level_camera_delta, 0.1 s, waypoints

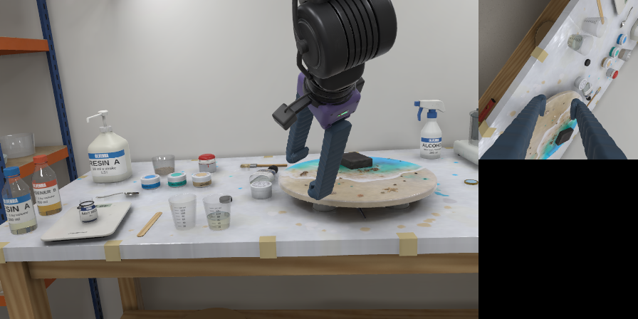R 126 229 782, 2 61 79, -41 -71 57, 62. Camera 382, -2 24 97, 100 7 0

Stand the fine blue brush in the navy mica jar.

R572512491526510512500
